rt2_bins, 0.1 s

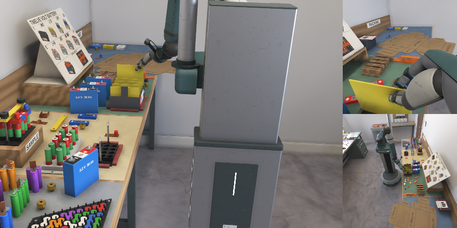R 469 384 962, 8 71 -70, 100 -4 7, 0, tips 14 39 124, 20 52 126, 4 52 125. Base. Camera -1230 175 1431, 93 3 -37, 5 -100 4

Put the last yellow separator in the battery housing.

0 128 128 124 128 128 128 254 128 128 128 128 128 128 128 128 128 128 128 128
